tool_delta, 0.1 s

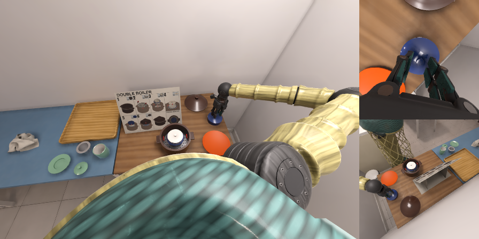R 273 770 607, 0 100 0, 90 0 44, 38. Head -35 54. Camera 849, 0 81 58, 100 0 0

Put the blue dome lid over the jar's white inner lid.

R502501514500500500500
